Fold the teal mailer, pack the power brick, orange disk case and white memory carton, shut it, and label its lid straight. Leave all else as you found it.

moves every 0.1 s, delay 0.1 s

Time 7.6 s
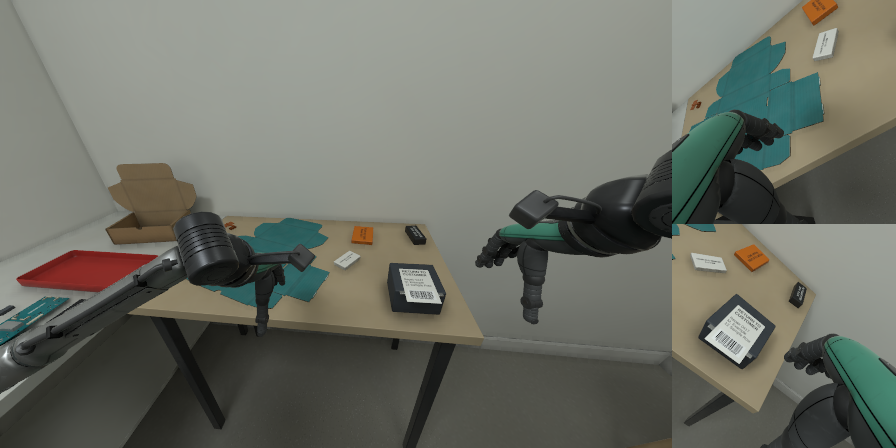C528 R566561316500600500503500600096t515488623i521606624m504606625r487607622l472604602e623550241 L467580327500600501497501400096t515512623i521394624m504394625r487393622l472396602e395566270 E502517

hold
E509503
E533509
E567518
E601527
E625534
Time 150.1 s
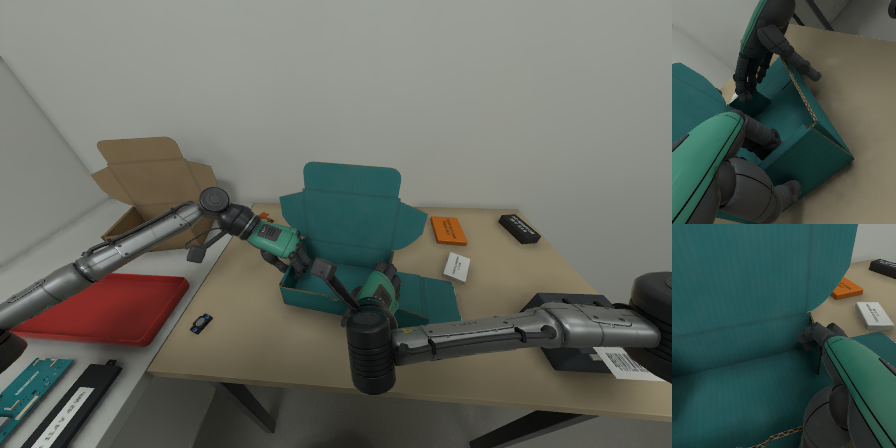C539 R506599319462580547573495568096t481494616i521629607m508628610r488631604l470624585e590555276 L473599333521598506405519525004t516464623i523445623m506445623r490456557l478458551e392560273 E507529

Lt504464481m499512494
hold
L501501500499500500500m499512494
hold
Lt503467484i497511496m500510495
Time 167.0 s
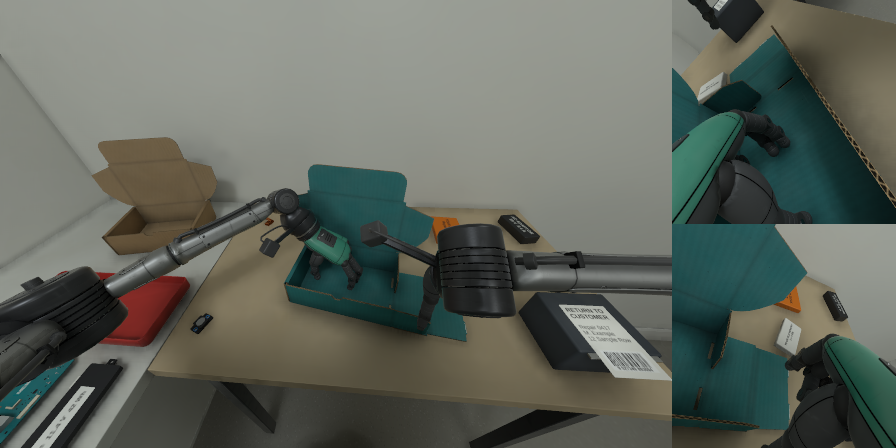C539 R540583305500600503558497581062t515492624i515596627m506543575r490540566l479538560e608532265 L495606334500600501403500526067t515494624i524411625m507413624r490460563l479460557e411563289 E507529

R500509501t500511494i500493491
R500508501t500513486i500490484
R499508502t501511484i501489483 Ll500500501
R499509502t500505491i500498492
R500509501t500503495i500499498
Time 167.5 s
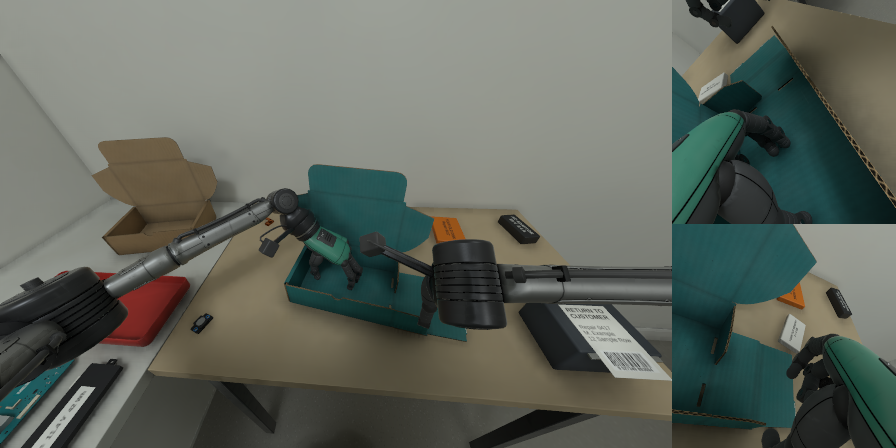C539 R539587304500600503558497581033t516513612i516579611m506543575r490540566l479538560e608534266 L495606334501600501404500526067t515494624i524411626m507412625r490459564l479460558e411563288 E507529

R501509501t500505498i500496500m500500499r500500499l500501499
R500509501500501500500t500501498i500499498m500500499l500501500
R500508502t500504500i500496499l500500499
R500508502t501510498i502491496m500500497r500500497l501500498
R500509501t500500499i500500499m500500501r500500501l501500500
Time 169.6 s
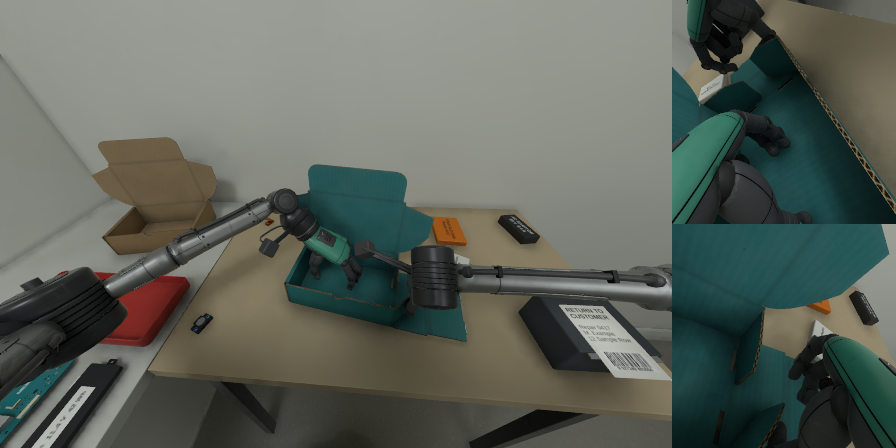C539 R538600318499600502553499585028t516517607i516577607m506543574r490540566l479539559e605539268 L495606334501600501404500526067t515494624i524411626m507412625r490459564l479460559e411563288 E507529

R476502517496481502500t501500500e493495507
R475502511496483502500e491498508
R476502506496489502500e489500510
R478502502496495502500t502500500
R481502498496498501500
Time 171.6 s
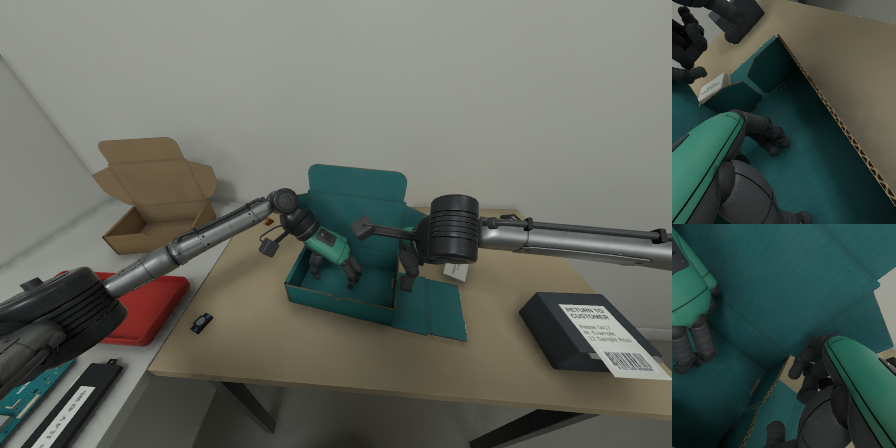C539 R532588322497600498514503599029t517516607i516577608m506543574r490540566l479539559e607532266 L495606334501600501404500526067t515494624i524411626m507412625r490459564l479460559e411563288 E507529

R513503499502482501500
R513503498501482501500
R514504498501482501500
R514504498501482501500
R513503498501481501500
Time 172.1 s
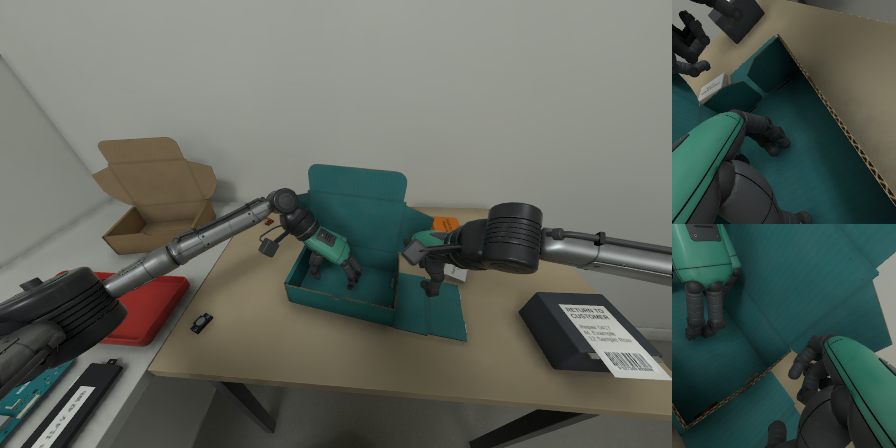C539 R538589320496600500481499598028t516517607i516577608m506543574r490540566l479539559e617534253 L495606334501600501404500526067t515494624i524411626m507412625r490459564l479460559e411563288 E507529

R513503499501481501500
R514503499501482501500
R514504498501482501500
R513503498501482501500e506497484
R513503499501482501500
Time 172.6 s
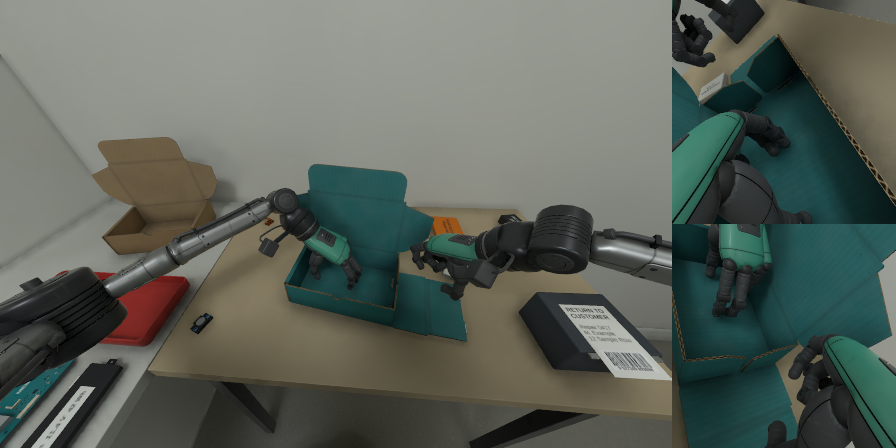C539 R545590318494600501449496586028t516517607i516577608m506543574r490540566l479539559e623535241 L495606334501600501404500526067t515494624i524411626m507412625r490459564l479460559e411563288 E507529

R514503499501482500500
R514504498501481500500
R513503499501481501500
R513503499501482501500
R514503498501482501500
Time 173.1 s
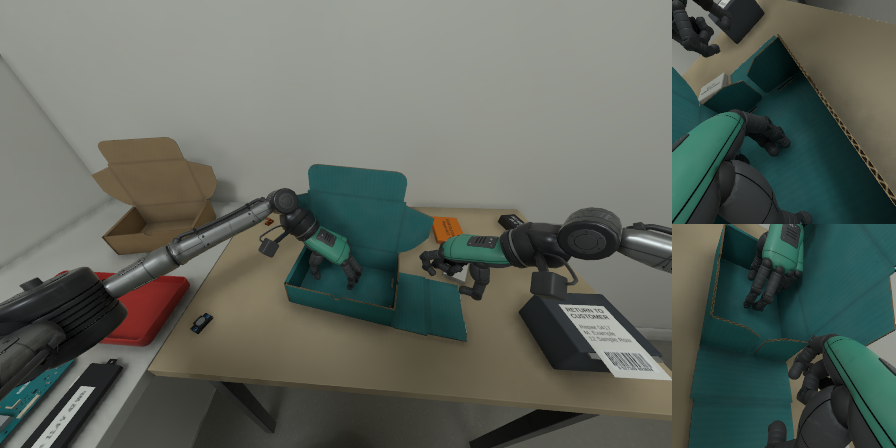C539 R552591317492600502424493564028t516517607i516577608m506543574r490540566l479539559e624535236 L495606334501600501404500526067t515494624i524411626m507412625r490459564l479460559e411563288 E507529

R513504498501481501500
R513505499502481501500
R512510499502482501500
R512521499501484500500
R509529499500487500500
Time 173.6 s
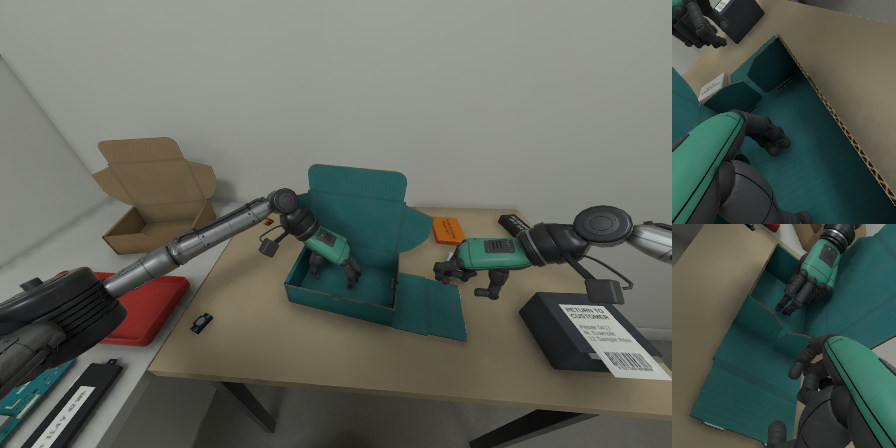C539 R559594315489599502407489536028t516517607i516577608m506543574r490540566l479539559e625537235 L495606334501600501404500526067t515494624i524411626m507412625r490459564l479460559e411563288 E507529

R504530500
R501523502500498500500
R500512502
hold
hold
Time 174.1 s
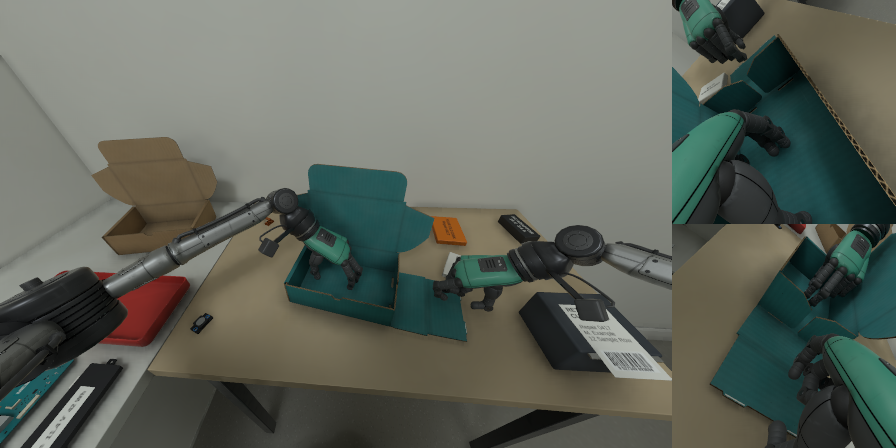C539 R560605315489599502405489528028t516517607i516577608m506543574r490540566l479539559e623540238 L495606334501600501404500526067t515494624i524411626m507412625r490459564l479460559e411563288 E507529

R501507502e500498501
R502514502e499500503
R501516502
R500513501
R498508502
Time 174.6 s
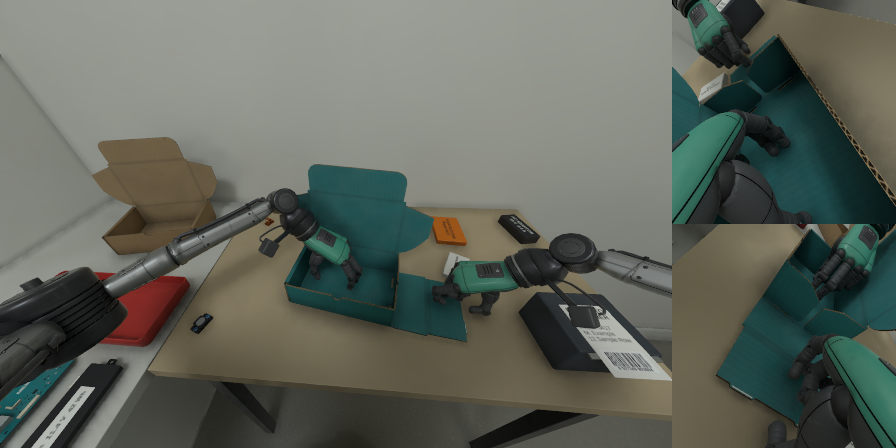C539 R561610315489599502405489528028t516517607i516577608m506543574r490540566l479539559e623540238 L495606334501600501404500526067t515494624i524411626m507412625r490459564l479460559e411563288 E507529

R497504503
R495503503
R493503503
R492503503
R492503503500500502500
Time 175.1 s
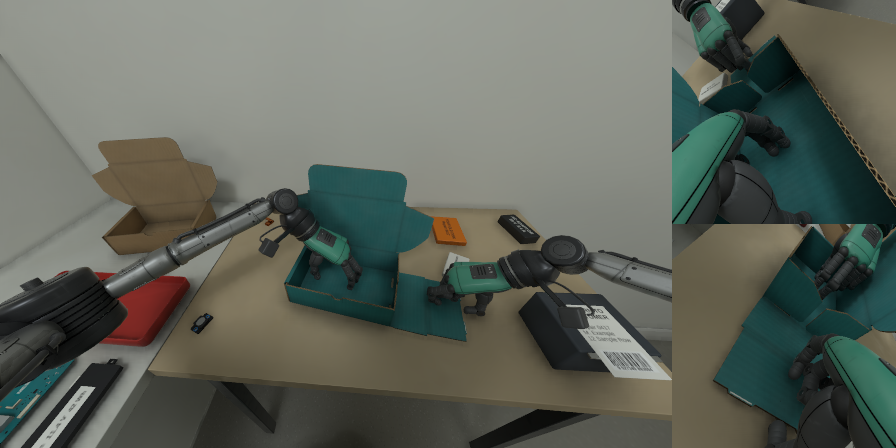C539 R559611316490599502405490528028t516517607i516577608m506543574r490540566l479539559e623541240 L495606334501600501404500526067t515494624i524411626m507412625r490459564l479460559e411563289 E507529

R495501502501499507500
R498498502503499513500
R499497501504500516500
R499496501504500517500t501501499
R498494501504500516500
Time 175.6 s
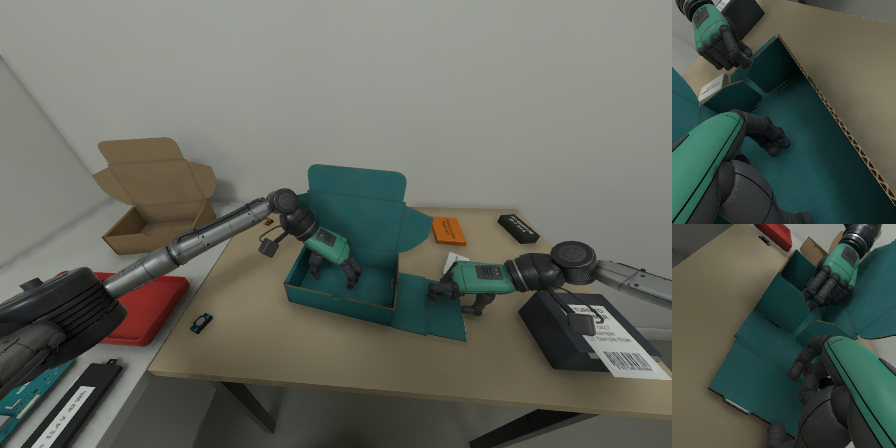C539 R557609316473596507408472527029t516516607i516577608m506543574r490540566l479539559e623543238 L495606334501600501404501526067t515494624i524412626m506413625r490459564l479460559e411563288 E507529

R498493502503500515500
R498492502503500514500t501502499
R498492502503500513500t500502499
R496491502502500508500
R494492502t500502499
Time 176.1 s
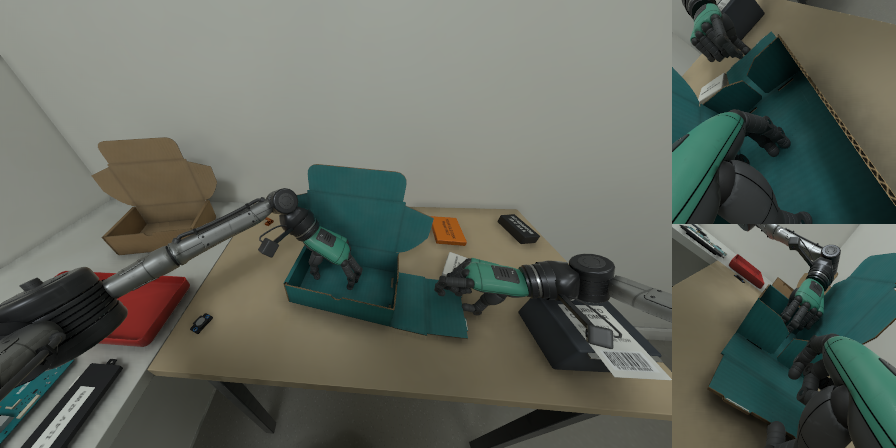C539 R557604316451586513417449524029t517516607i516577608m506543574r490540566l479539559e623546234 L495606334501600501404501526067t515494624i524412626m507413625r490459564l479460559e411563288 E507529

hold
R495498502t500502499
hold
Rt500502499
hold
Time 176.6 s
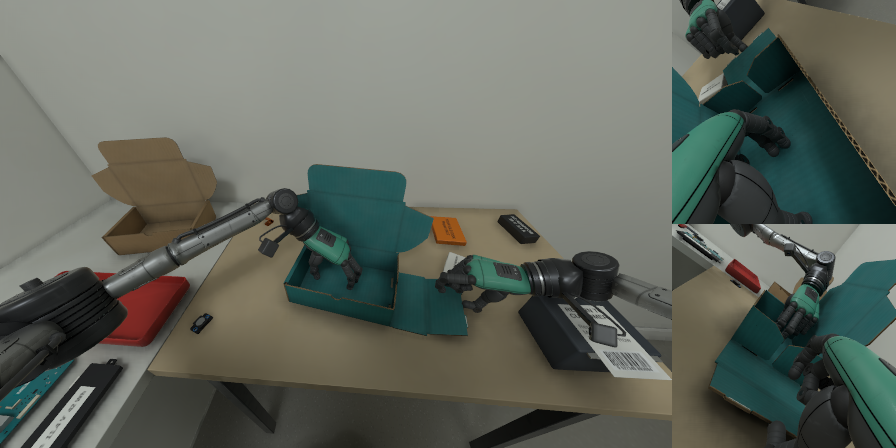C539 R556602316450586513418449524029t516517607i516577608m506543574r490540566l479539559e624546233 L495606334501600501404501526067t515494624i524412626m507413625r490459564l479460559e411563288 E507529

R495498502
R494495503t499502499
R492492503
R490491504
R489490504
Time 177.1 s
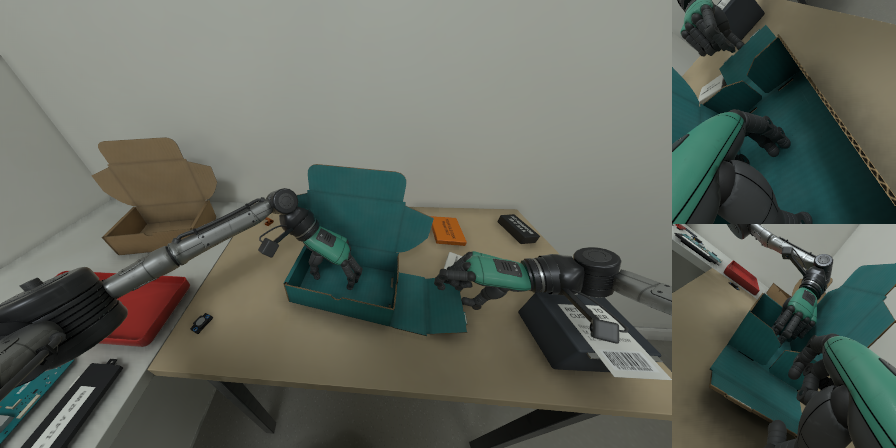C539 R555599317450586513418449524028t516517606i516577608m506543574r490540566l479539559e624545233 L495606334501600501404501526067t515494624i524412626m507413625r490459564l479460559e411564288 E507529

R487490505
R487491505
R488493505
R495499503
R503504501t500499500
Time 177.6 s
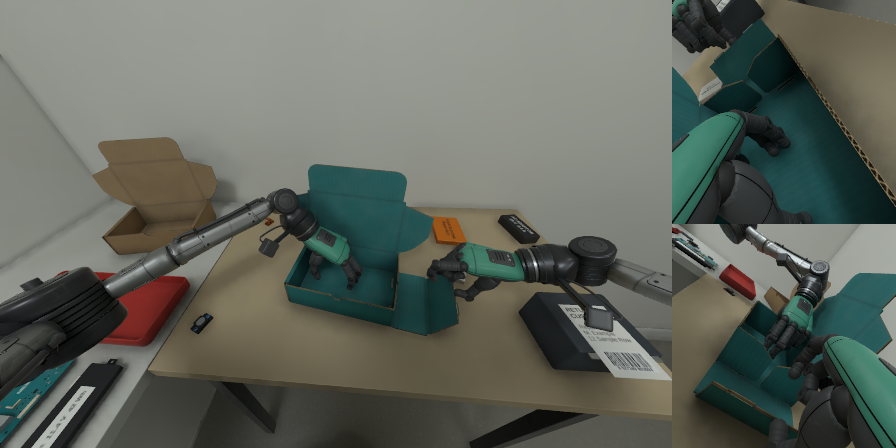C539 R551594318450586513418449524027t516519606i516577608m506543574r490540566l479539559e624545235 L495606334501600501404500526067t515494624i524411626m507412625r490459564l479460559e411563288 E507529

R508509499
R510512499
R511513499t500499500
R510511499
R510510498t500499500
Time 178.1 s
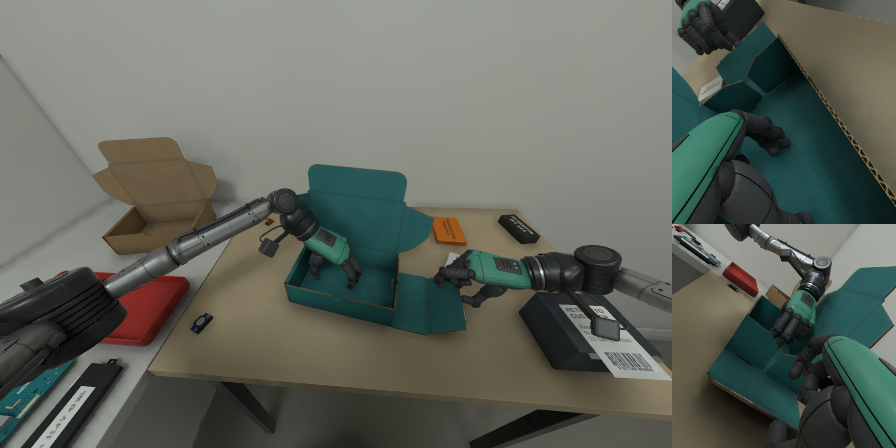C539 R555599317450586513418448524028t516518606i516577608m506543574r490540566l479539559e624546233 L495606334501600501404500526067t515494624i524411626m507412625r490459564l479460559e411563288 E507529

R509509499499500499500
R506510500498500494500
R502512501496500489500
R499512501495500486500
R499512502495501485500
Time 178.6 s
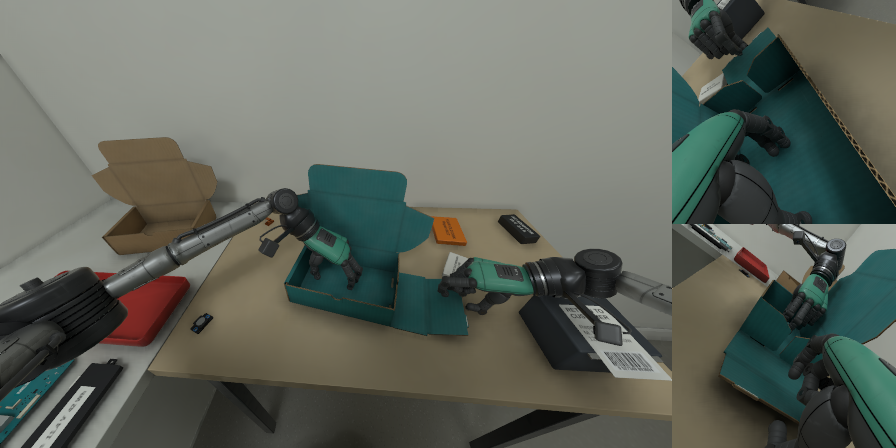C539 R559604315459591510413458526028t516517606i516577608m506543574r490540566l479539559e624545233 L495606334501600501404500526067t515494624i524411626m507412625r490459564l479460559e411563288 E507529

R500512502496501485500
R500511502496500487500
R500508501497500492500
hold
hold
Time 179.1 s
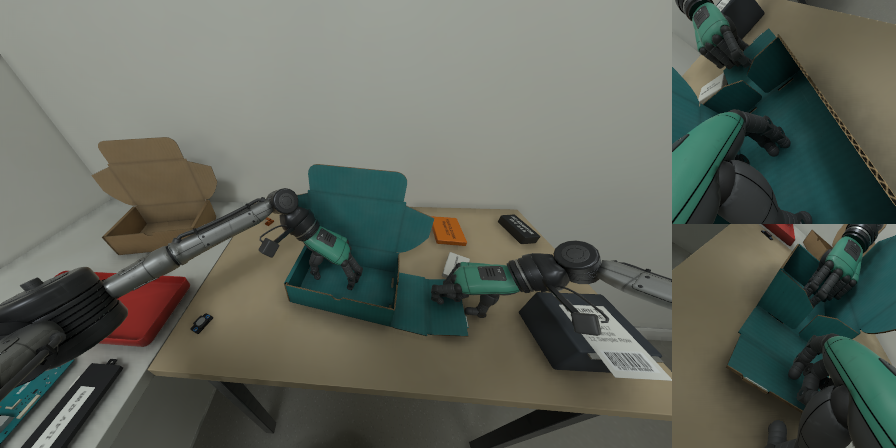C539 R559610315479598504407479528028t516517606i516577608m506543574r490540566l479539559e623544236 L495606334501600501404500526067t515494624i524411626m507412625r490459564l479460559e411563288 E507529

R501501502500500500500
hold
R494501503t501505500i500496500
R484501506
R481498507501500502500i501495500
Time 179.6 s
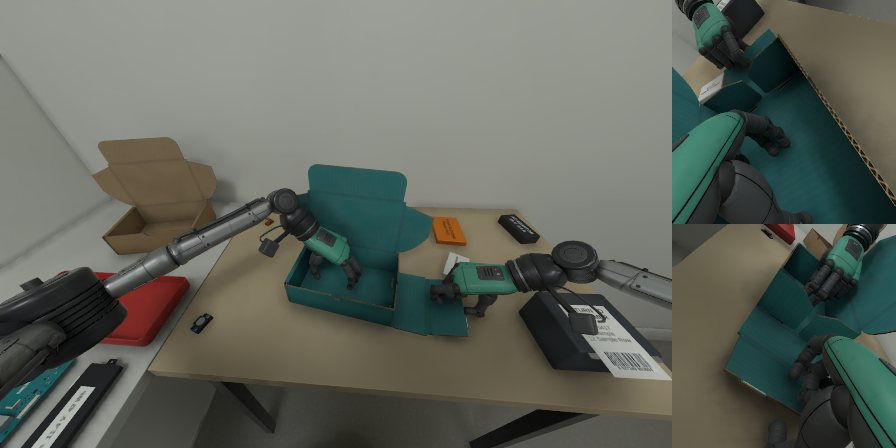C539 R558610315479598504407479529025t516519606i516576608m506543574r490540566l479539559e623544237 L495606334501600501404500526067t515494624i524411626m507412625r490459564l479460559e411563288 E507529

R487491506502500507500i501495500
R493488504502500508500t500501500i501495500
R493488504t500501500i500495500e501496500
R491490504499500499500t499497500i500495500
R489491504497500494500i501495500
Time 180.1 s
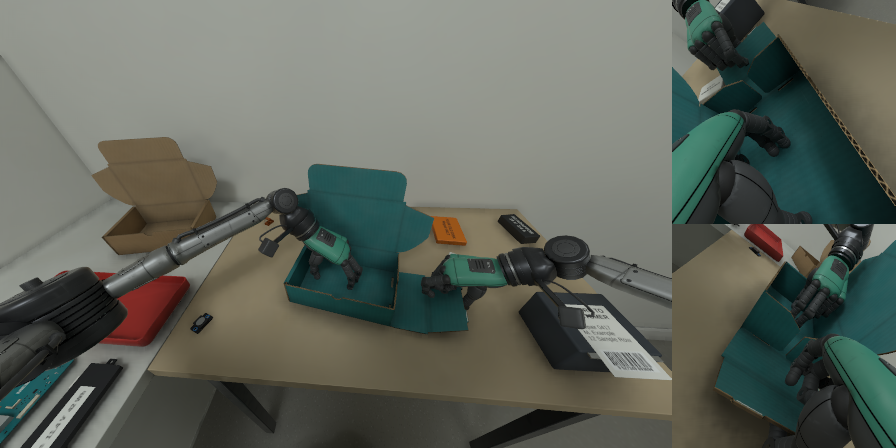C539 R551604317472596506408471528019t517522607i517568608m506543574r490540566l479539559e623545239 L495606334501600501404500526067t515494624i524411626m507412625r490459564l479460559e411563288 E507529

R489494504497500489500t500497500i501495500
R489496505496499487500i501495500
R491498505496500487500i500495500
R493499504497500489500i500495500
R495500503498500491500i501494500
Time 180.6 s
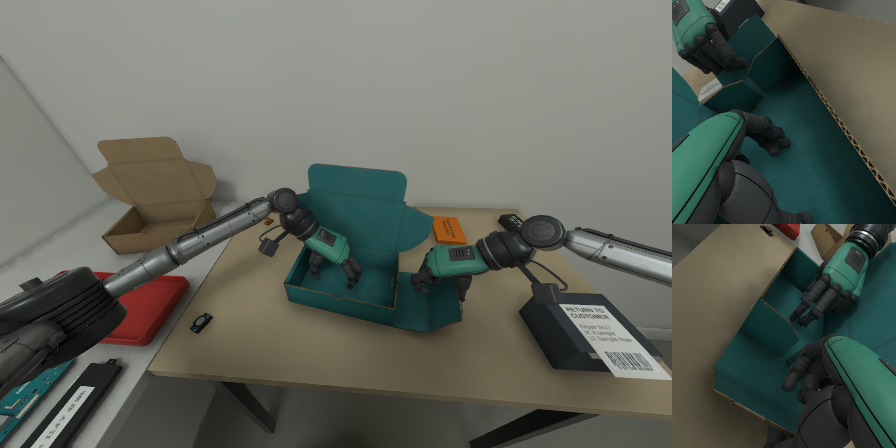C539 R547602318491600500405491529019t517518607i518561608m506543574r490540566l479539559e620541246 L495606334501600501404500526067t515494624i524411626m507412625r490459564l479460559e411563288 E507529

R497501503498500493500i501494500
R498501502i501494499
R501501501499500498500i500494499
Rt500506498i500496497m500500499r500500499
Rt501514497i502492494m500500497r500500497l500500498
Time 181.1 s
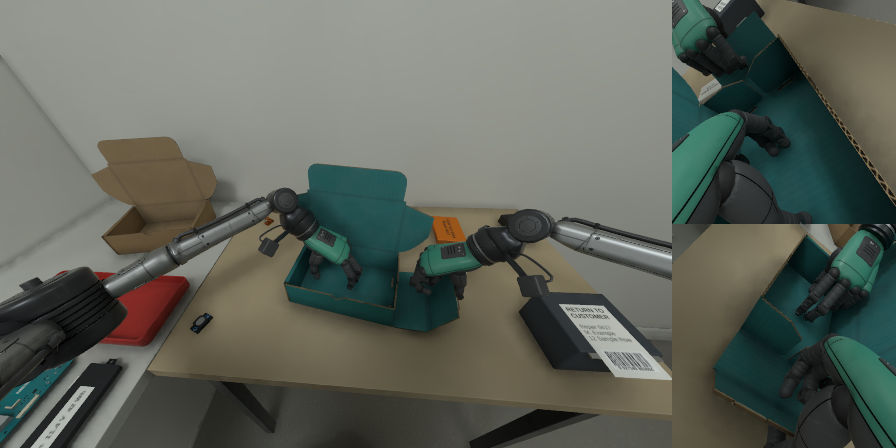C539 R547601318500600498404500529015t516518607i519552608m506543574r490540566l479539559e619539249 L495606334501600501404500526067t515494624i524411626m507412625r490459564l479460559e411563288 E507529

Rt501520494i503487490m500500497l500500497
R500501502t502519494i503487491m500500497r500500497
R500500502t502516494i502489494m500500497r500500497l501501497
R499497502t502519491i503485492m500500497r500500497
R498493502499500499500i504484490m500500497r500500497l501501498
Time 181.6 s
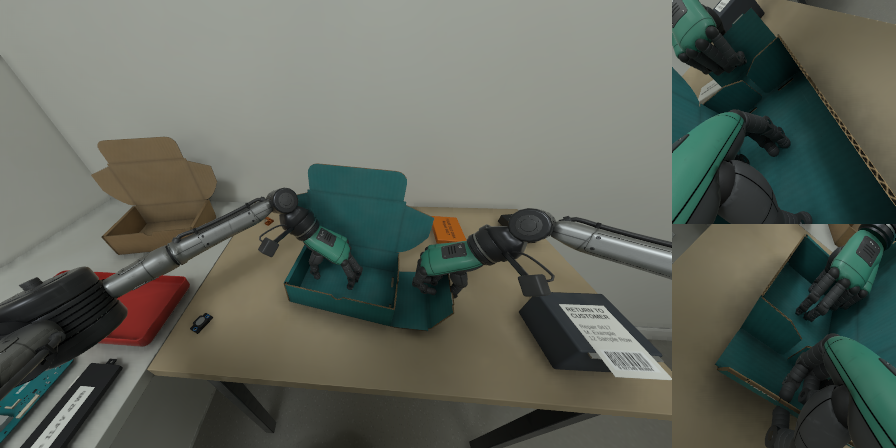C539 R547601318499600498404500529000t517531607i520546604m506543569r490540562l479540556e619539249 L495606334501600501404500526067t515494624i524411626m507412625r490459564l479460559e411563288 E507529

R497490503499500498500t502518488i504483486m500500497r500500497l500500498
R496487503499500497500m500500497l500500498e497491506
R494484504499500496500
R491482505499500496500m500500497r500501498l500501498
R489482505498500495500
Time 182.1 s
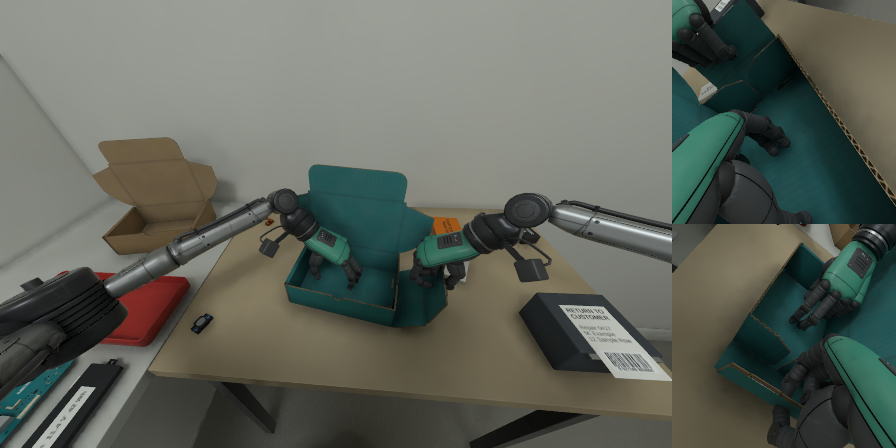C539 R544595319504600497404505528000t517533608i520547607m506544565r490540558l479540553e618537251 L496606334501600501404500526067t515493624i524411626m507412625r490459564l479460559e411563288 E507529

R486482506498500494500
R483482507498501493500m500501499r499501499l500501499
R480483508498501492500i504481483
R477485509498500492500i505481482r499501499
R477488509499500493500e479487524
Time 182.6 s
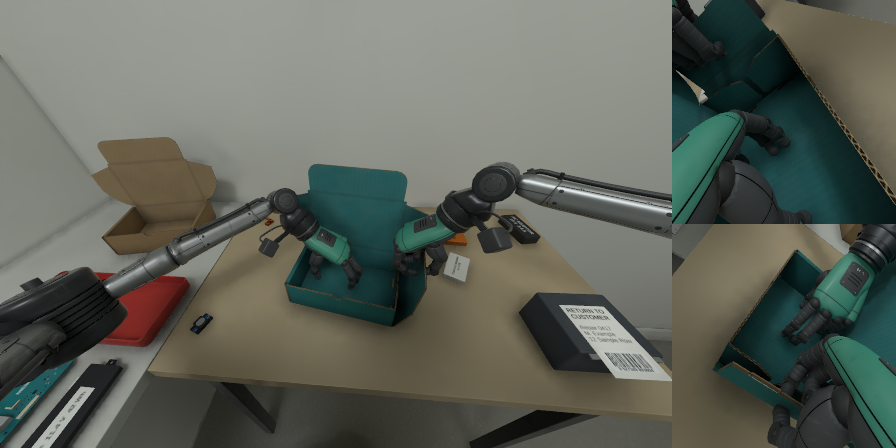C539 R535588321516599493405517528000t517533609i520547607m506544563r490542557l478542551e612533261 L496606334501600501404501526067t515493624i524410626m507411625r490459564l479460559e411563288 E507529

R480487508499501494500e480486520
R489489505
R502491501501500503500
R515496496502500508500t502519484i504485487r500501499 Lt500502500i499500500r500500502l500501501
R525498494503501512500 Li499501500
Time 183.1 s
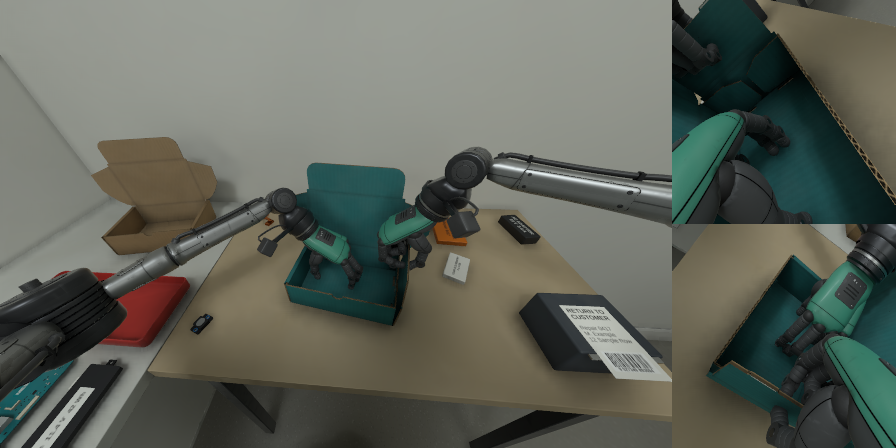C539 R531585323519598492406520527000t518532610i520546606m506545563r489542556l478542551e606529267 L496606334503600501404503526069t514494624i524410625m507411625r490459564l479460559e411564288 E507529

R529501493504501514500 Lt501502500m499499501
R529503494504500513500 Lt501502500
R522502496502500510500
R511500498 Li500505501
R504498500 Li500507501m500502502
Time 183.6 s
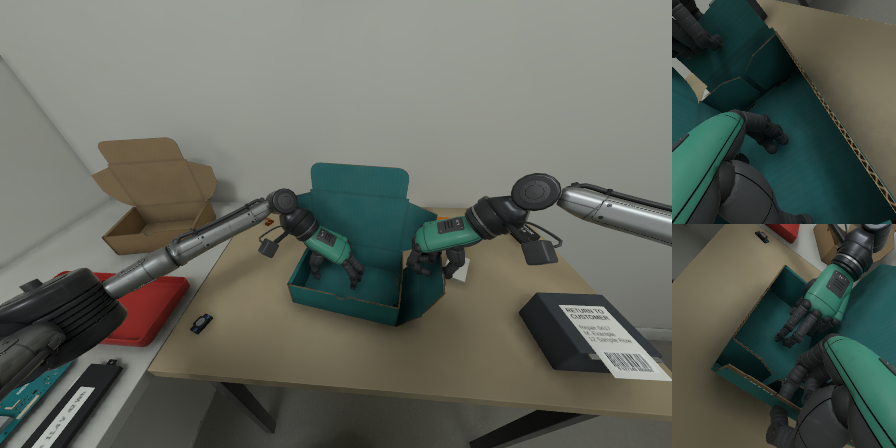C539 R542587320497600499404498528000t518532610i520546606m506545563r490543556l478542551e618536251 L496606334503600501404502526074t515496624i524406625m506408624r490460566l478461560e411564288 E507529

Li500508501m500503503
Li499509501
Li499509500m500505502
Li499507500
Lm500507502
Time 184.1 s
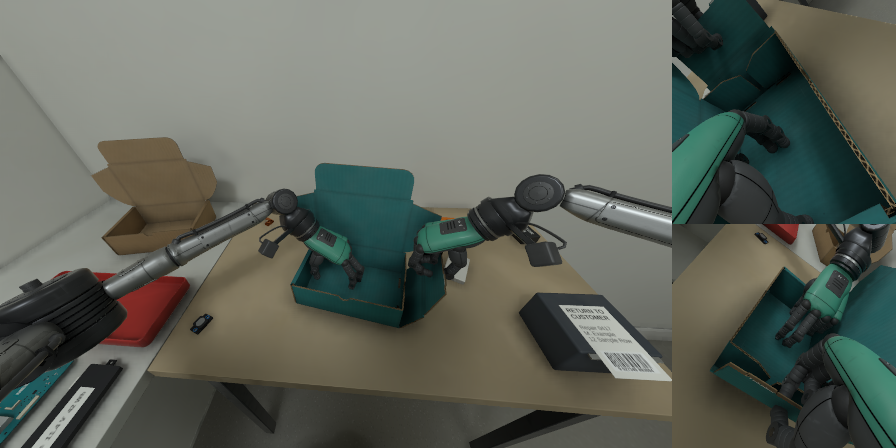C539 R542587319497600499404498528000t518532610i520546606m506545563r490543556l478542551e618536251 L496606334503600502404502526073t515497624i524412625m506407625r490460566l478461560e411564288 E507529

hold
Lt501499501m500507502
Li500502501m500507502
Lt501498501i500501501
Li500500501
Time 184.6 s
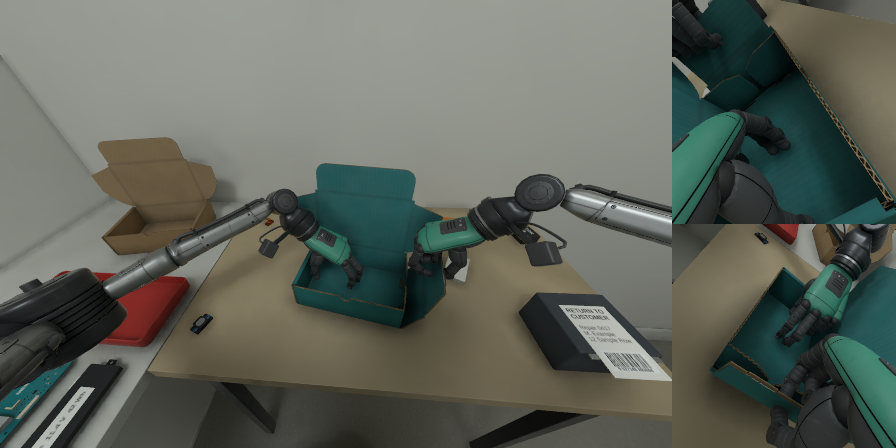C539 R542587320497600499404498528000t518532610i520546606m506545563r490543556l478542551e618536251 L496606334502600502404502526070t515497625i523414626m506411625r490460566l478461560e411564288 E507529

Lt500498500
hold
R502505501500500500500t501515491i502489492 Lt500499499i500501499m500502501
R507507499501500503500t500504498i500497498 Lm500501501
R510506498500500505500t500499500i500500501 Li500500499m500500501
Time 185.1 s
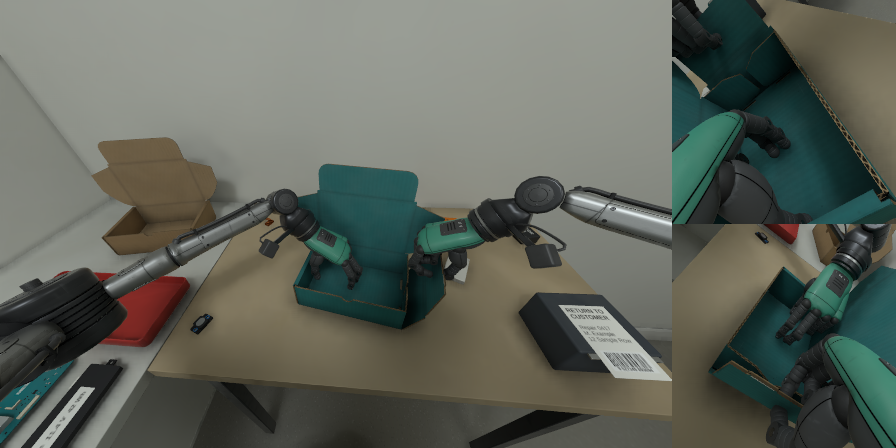C539 R543588320497600499404497528000t518532610i520546605m506545563r490543556l478542551e618536251 L496606334501600502403501526068t514496624i524413626m506414625r490460566l478461560e411564288 E507529

R507502499t500499500i499501501 Lt501499500i500499500m501499502
R503497500t500498499i498502501 Lm501498502
R501489500500500500500t500498499i499503500 Li500498501m501497502
R501481500501500501500t500495499i499510501m500500502r500499502l500499501e503492495
R501473500502500505500t499493497i498516501m500497504r501496504l501497503e504491492 Li500498500m500496502
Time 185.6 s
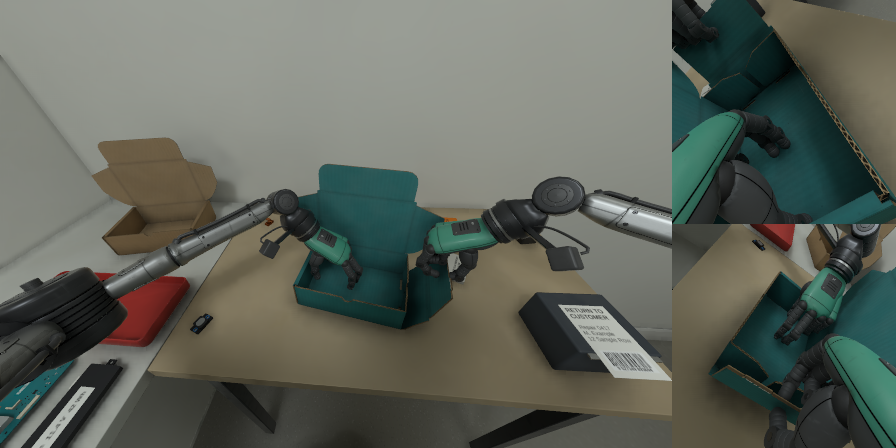C539 R545586319492600500404492528003t518528610i520549607m506545563r490543556l478542551e620537247 L496606334501600502403501526067t515495624i524412625m506413625r490460566l478461560e411564288 E507529

R501472499503500509500t499489497i498519501m500499507r500499504l500499504 Li500497500
R503482498505499513500t498488499i498519500m500500506r500498504l500499503 Lt502500500m500496502
R506496496506499516500t498491501i498514499m500500506r500500506l500499506 Lm500495502
R507501496507499517500t499497500m500500505 Li500497500
R507501496507499517500t500502499i499504500r500500504 Lt502501500m500494502
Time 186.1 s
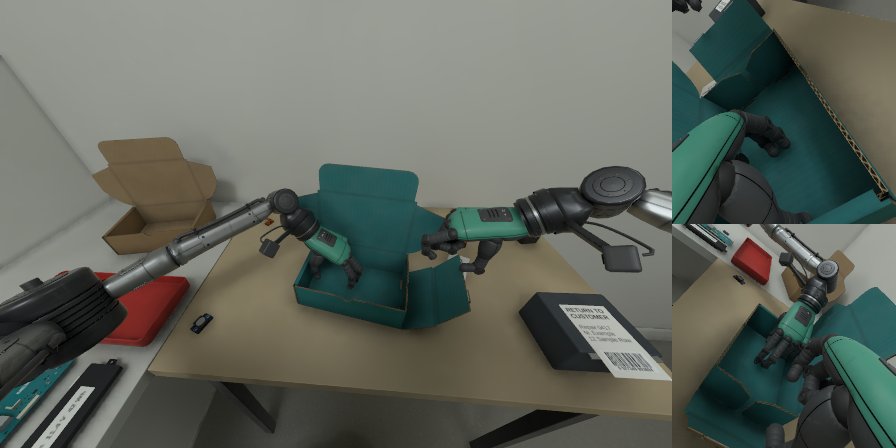C539 R547576317471595509408470526030t516514608i517575607m506543571r490540563l478539557e623536239 L496606334501600502403500526067t515495624i524412626m506413625r490460566l478461560e411563288 E507529

R507501495507499518500m500501502 Lm500494501
R507502496507500517500t500502499 Li500496500m501493501
R505502498506500513500 Lt502502500
R503501499504499509500
Lm500492502
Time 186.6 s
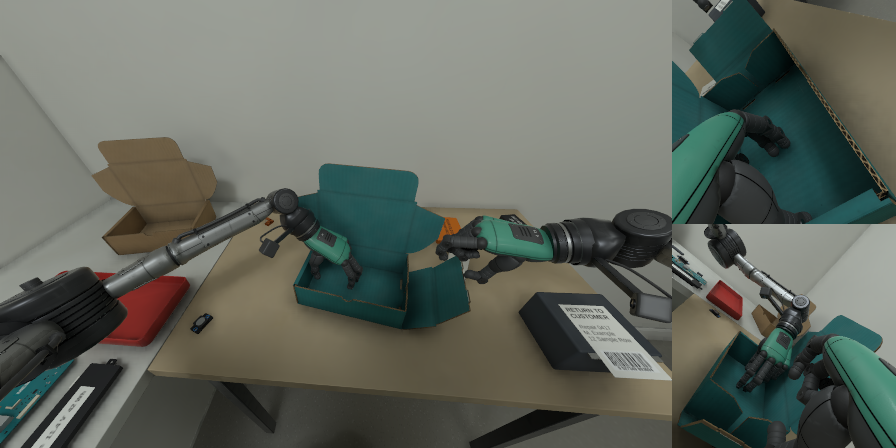C539 R549575315446582520420443519029t516517607i516577608m506544574r490540566l478539559e626539228 L495606334501600502403500526067t515494625i524411626m506412625r490460566l478461560e411563288 E507529

Lm500492501
Lt502503499
Lt502504499i500496499
Lm500491501
Lt502505499
Lt502505500m501490502
R499501501 Lt502506500i500496500
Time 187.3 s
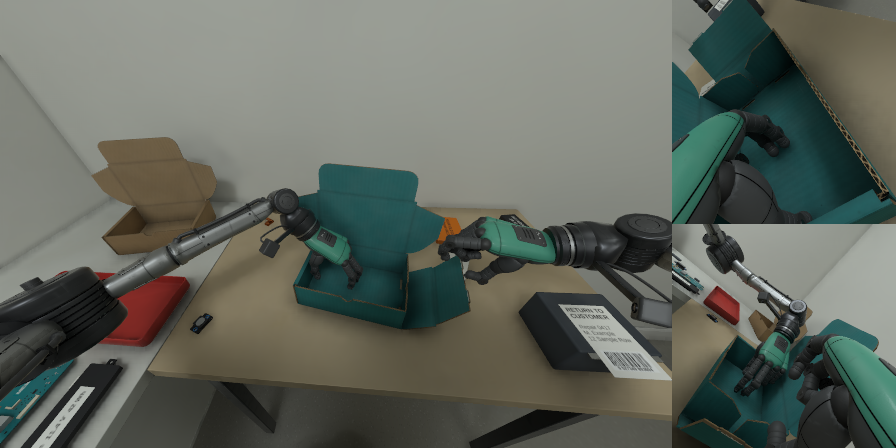C539 R549575314445581521421441518029t516517607i516577608m506544574r490540566l478539559e626540227 L495606334500600502403500526067t515494624i524411625m506413625r490460566l478461560e411563288 E507529

Lm501489502
Lt502507500i500501501
Li500503501m500488502
Li500504500
Rt500500502i500502503m500500502 Lt502507499
Rt501494510i501509512m499502516 Lt502507499i500504500m500487502
Rt502485515i502519516m498515536 Lt502508499i500503500
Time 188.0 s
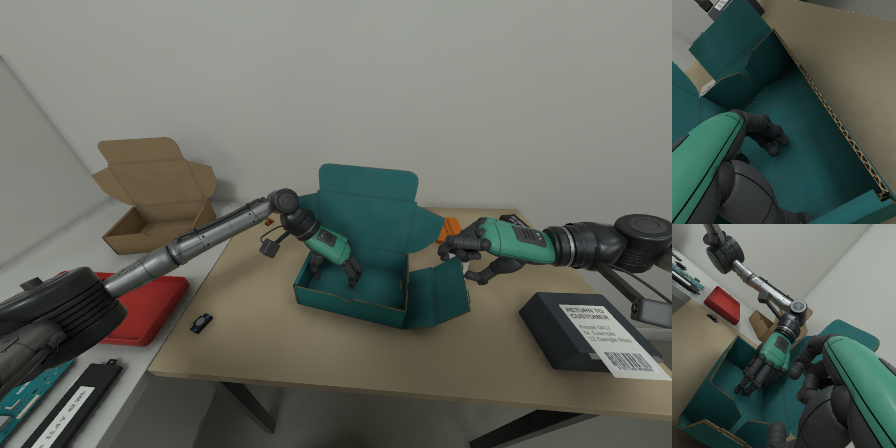C539 R549575314445581521421441518029t516517607i516578608m506544575r490540566l478539559e626540227 L496606334500600502403500526069t515494625i524409625m507412625r490460566l478461560e411563288 E507529

Rt499476514i505524512m499547546 Li500503501m500486502
Rt498479507i506517505m501559534
Rt500487501i506507500m502543514 Lm500485502
Rt499494499i503502500m502523501 Li500503500m500485501
hold
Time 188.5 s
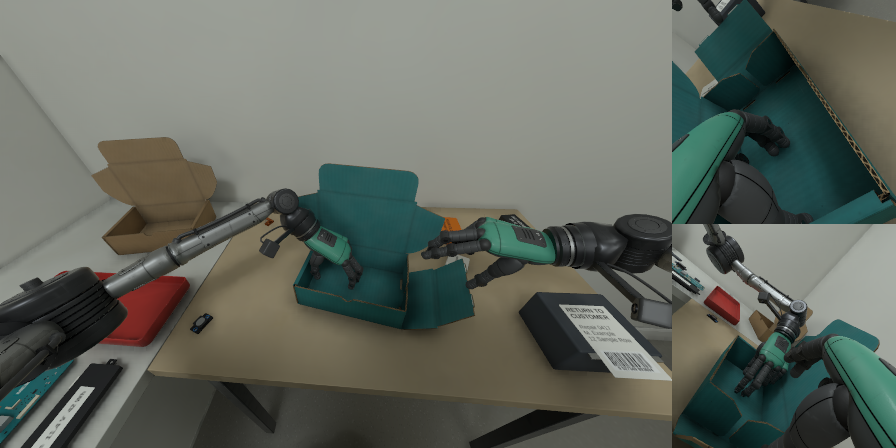C539 R549575314445581521421441518095t516491624i522605625m506598626r490540566l478539559e626540227 L496606334501600502403500526070t515495625i524411626m506411625r490460566l478461560e411563288 E507529

Rm500505500
hold
Lm500491501
R502501501t500503501i500494501m500496500 Li500502500m500493502
R508501500500500501500t500509501i500488501m500490500 Lm499494502
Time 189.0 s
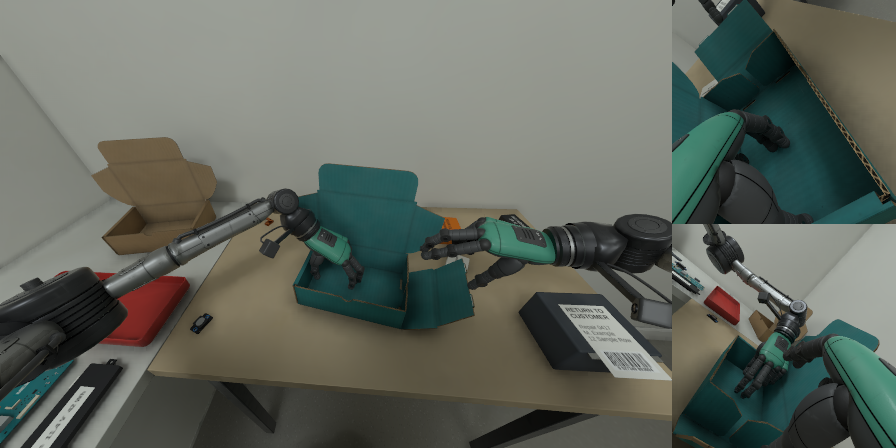C539 R549575314445581521421441518096t515488623i523606624m506606625r490540566l478539559e626540227 L496606334501600502403500526073t515496624i524411625m507406625r490460566l478461560e411563288 E507529

R515501498t500511501i500486501m500488500 Lt501507499m499495502
R519503497500500501500t500512500i501488500m500488500 Lm499496502
R520505497500500502500t500511500i501489500m500488500 Lm500497502
R521507497500500502500t500512500i500489500m500488500 Li501500500m500498502
R522510496500500502500t500514500i500489500m500488500 Lt502506499i501499500
